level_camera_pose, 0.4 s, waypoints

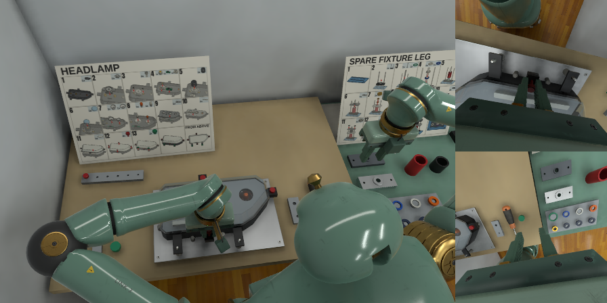R 393 694 481, 0 100 1, 99 0 14, 32. L -15 835 329, -1 100 1, -99 -1 -14, 14. Base. Camera 902, 3 82 57, 100 -4 0
R598674370500600501599500514032 L496709332499600501401499486014 B500500500

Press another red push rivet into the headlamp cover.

R598673370 L496707331499600500401499486000
